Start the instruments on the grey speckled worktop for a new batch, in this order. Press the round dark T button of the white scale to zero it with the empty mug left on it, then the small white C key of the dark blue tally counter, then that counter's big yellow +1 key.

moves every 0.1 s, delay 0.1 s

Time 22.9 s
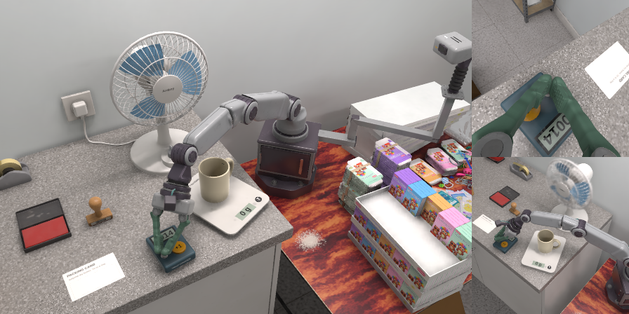C540 R459696397478573436405500532000

R500504499
R500504499
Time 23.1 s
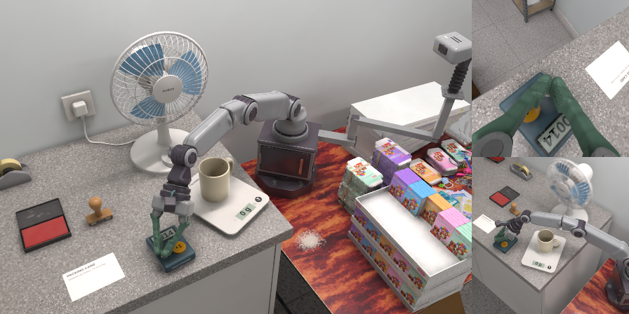C540 R459697397478573436405500532000

R500504500
R500505500
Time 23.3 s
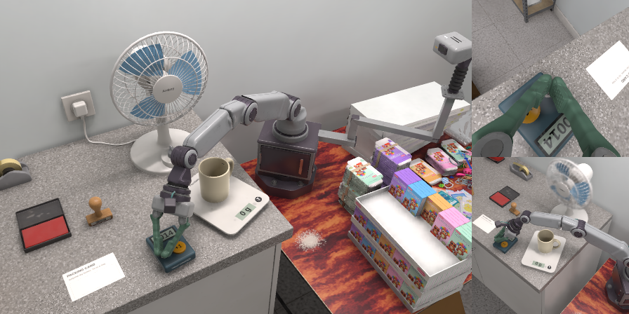C540 R459698397478573435405500532000

R500505500
R500500500500500500500
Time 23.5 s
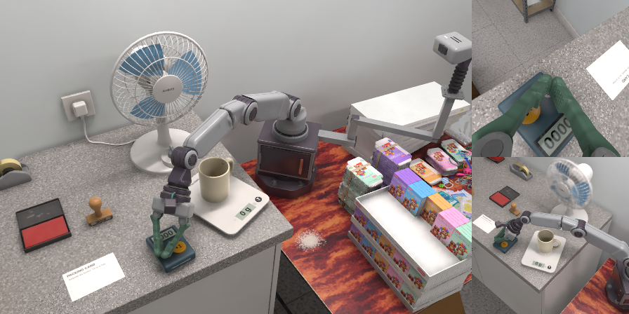C540 R459698397478573435405499532000

hold
hold
